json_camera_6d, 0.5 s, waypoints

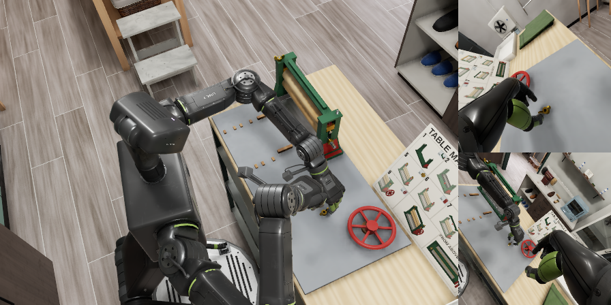R 172 128 1005, 11 56 82, 70 -63 33, 18, tips 15 24 124, 15 69 125, 7 44 74, -10 40 66, -22 39 59. L 312 173 1346, 12 55 82, -57 -64 51, 17, tips 15 -24 124, 15 -69 125, 6 -43 74, -10 -40 66, -22 -39 60. Base. Camera 1310, -11 -56 -82
{"right": {"position": [0.172, 0.128, 1.005], "rotation": [-0.707, -0.540, 0.456, 0.699, -0.632, 0.335], "gripper": 0.018, "thumb": [0.015, 0.024, 0.124], "index": [0.015, 0.069, 0.125], "middle": [0.007, 0.044, 0.074], "ring": [-0.010, 0.040, 0.066], "little": [-0.022, 0.039, 0.059]}, "left": {"position": [0.312, 0.173, 1.346], "rotation": [-0.815, 0.528, -0.238, -0.567, -0.644, 0.513], "gripper": 0.017, "thumb": [0.015, -0.024, 0.124], "index": [0.015, -0.069, 0.125], "middle": [0.006, -0.043, 0.074], "ring": [-0.010, -0.040, 0.066], "little": [-0.022, -0.039, 0.060]}, "base": [0.000, 0.000, 0.000]}

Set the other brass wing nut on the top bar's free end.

{"right": {"position": [0.172, 0.128, 1.005], "rotation": [-0.707, -0.540, 0.456, 0.699, -0.632, 0.335], "gripper": 0.018, "thumb": [0.015, 0.024, 0.124], "index": [0.015, 0.070, 0.125], "middle": [0.007, 0.044, 0.075], "ring": [-0.010, 0.040, 0.066], "little": [-0.022, 0.039, 0.059]}, "left": {"position": [0.317, 0.196, 1.384], "rotation": [-0.816, 0.526, -0.240, -0.567, -0.646, 0.511], "gripper": 0.017, "thumb": [0.015, -0.025, 0.124], "index": [0.015, -0.069, 0.125], "middle": [0.006, -0.044, 0.074], "ring": [-0.010, -0.040, 0.066], "little": [-0.021, -0.039, 0.059]}, "base": [0.000, 0.000, 0.000]}
